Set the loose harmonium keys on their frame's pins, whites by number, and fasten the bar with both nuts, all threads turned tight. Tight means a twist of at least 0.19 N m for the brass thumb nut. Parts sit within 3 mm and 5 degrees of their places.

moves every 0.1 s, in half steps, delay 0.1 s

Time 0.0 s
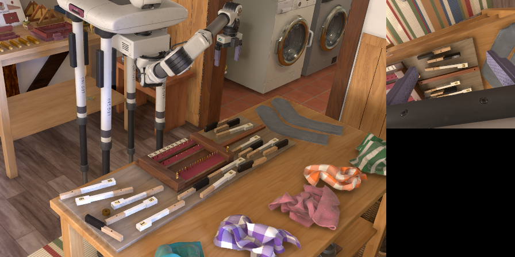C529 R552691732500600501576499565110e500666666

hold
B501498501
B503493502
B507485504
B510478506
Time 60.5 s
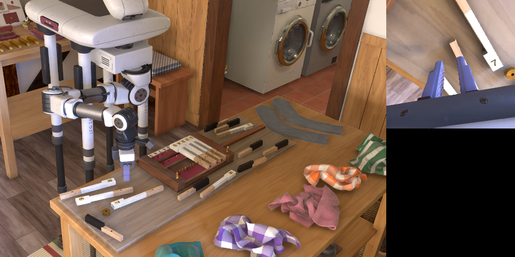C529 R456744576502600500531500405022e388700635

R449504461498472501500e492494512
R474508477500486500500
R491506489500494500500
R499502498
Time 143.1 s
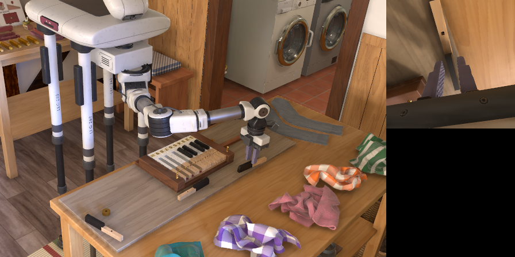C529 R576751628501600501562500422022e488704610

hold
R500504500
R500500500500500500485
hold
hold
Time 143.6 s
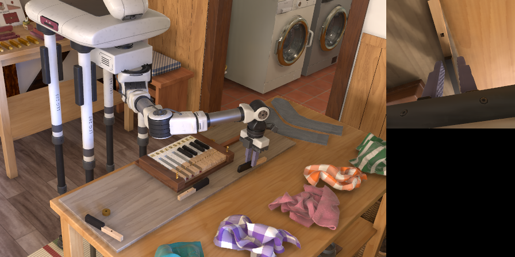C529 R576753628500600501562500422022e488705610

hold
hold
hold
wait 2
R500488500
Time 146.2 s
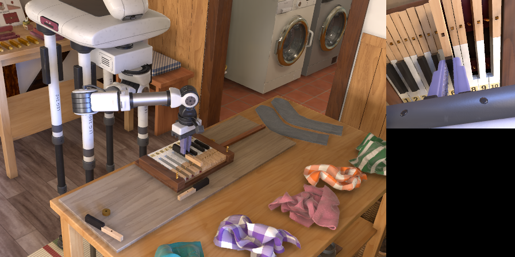C529 R511739620501600501430501429010e421689614

hold
R500502500
R500504500
R500510500
R500514500
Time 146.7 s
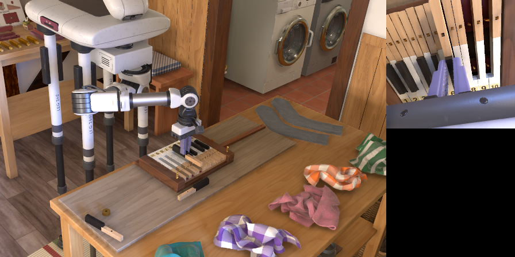C529 R511740620501600501430501429010e421690613

R500516500
R500516500
R500516500
R500514500
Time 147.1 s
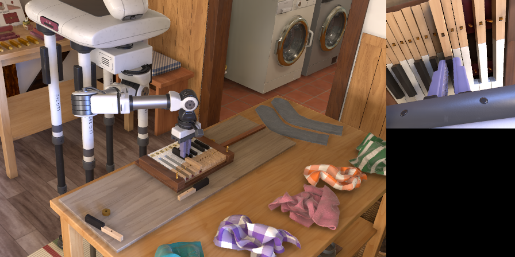C529 R511744620501600501430501429010e421691613

R500514500
R500512500
R500508500
hold
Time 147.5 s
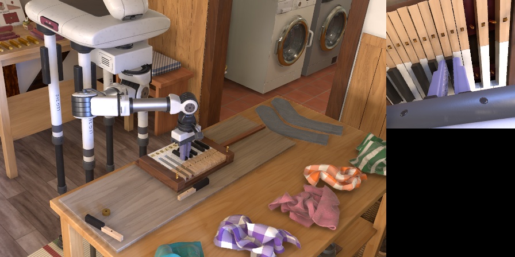C529 R511746620501600501430501429010e421692613

hold
R500500500500500500510
R500500500500500500505
hold
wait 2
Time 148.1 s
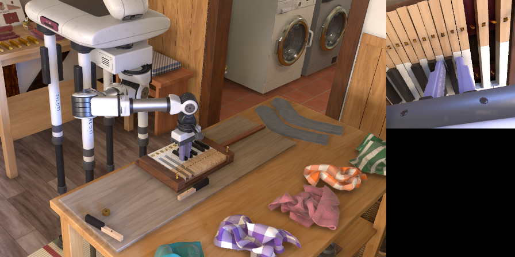C529 R511746620501600501430501429015e421692613

hold
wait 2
R500488500
R500476500
R500468497500502500500
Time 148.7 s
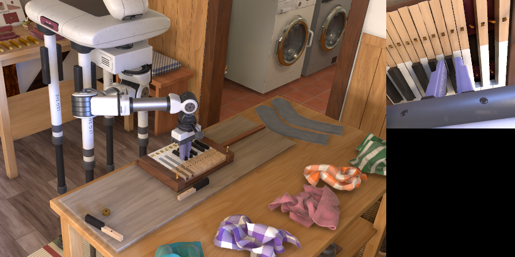C529 R511744620501600501430501429015e421691613

R502468493500508500507
R507478479500526500500
R511492466500546500500
R517500448498568501500
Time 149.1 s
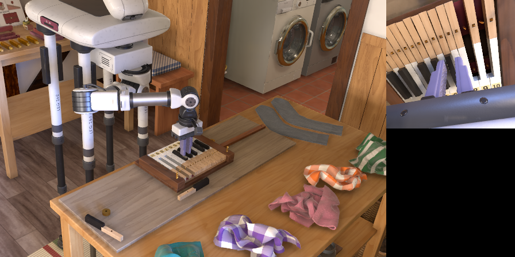C529 R513739616501600501418501443022e422687614

R523502436498584501500
R524500430500592500500
R524500430500594500500
R524500430500594500500e530510486
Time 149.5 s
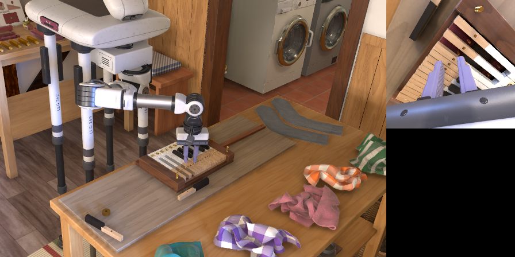C529 R517739604501600501400501496022e426683614

R525502432499592498500e532522482
R521506437497582500500e528510488
R517506448498570501500
R512510467500546500500
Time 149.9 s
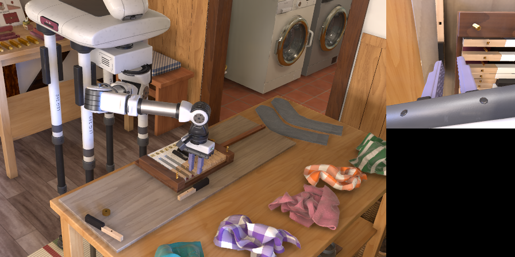C529 R522740590501600501417500556022e433684611

R506514482499524498500
R502508493
R500502497500502500500
hold
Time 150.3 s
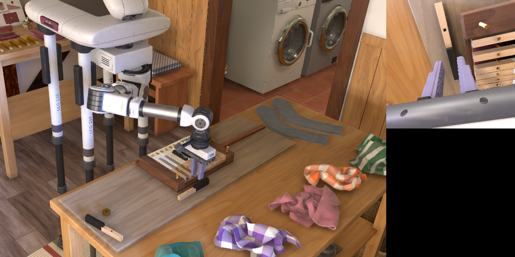C529 R523742586501600501428501569022e435684610

hold
R500506500
R500514500
R500524500
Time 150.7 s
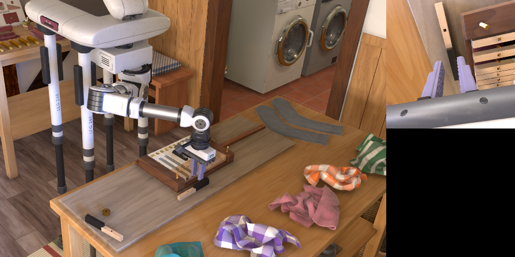C529 R523743586501600501428500570022e436685610

R501530502500502500500
R501532502
R500532500
R500526500
